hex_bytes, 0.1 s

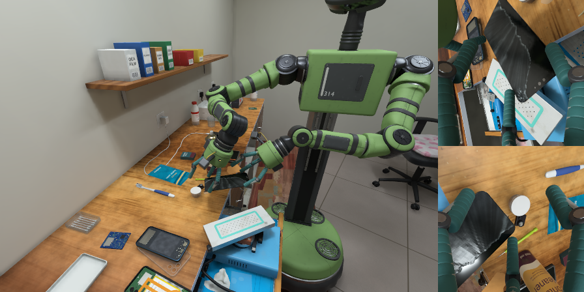R -61 434 548, -46 89 -4, -88 -46 -8, 81. L 67 413 559, -81 58 -6, 22 41 89, 78. Camera 1350, -1 48 88, 100 2 0

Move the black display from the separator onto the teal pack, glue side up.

7F28048007FD7F57FE52880080080080080080054E
